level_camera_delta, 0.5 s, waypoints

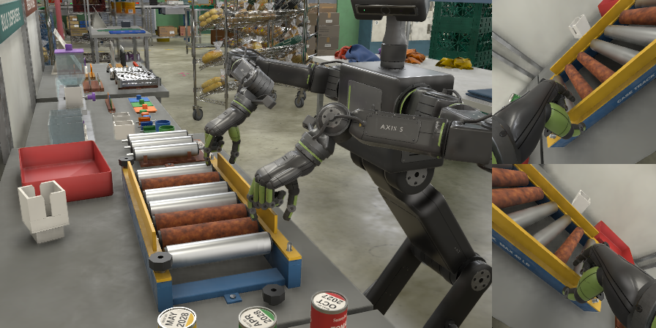R -66 428 1292, -6 100 -3, -90 -7 -43, 33, tips 15 14 124, 14 80 125, 6 44 74, -10 40 66, -21 39 60. L 50 426 944, -8 100 -1, 98 8 18, 33, tips 15 -14 124, 15 -80 125, 6 -43 74, -10 -40 66, -21 -39 60. Base. Camera 1457, 0 32 95, 100 0 0

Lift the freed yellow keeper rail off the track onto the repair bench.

R501501500500500500496t500505500i500495500m500500499r500500500l501500499 L500502499500500500496t500495500i500505500m500500500r500500500l500500500 B500500500
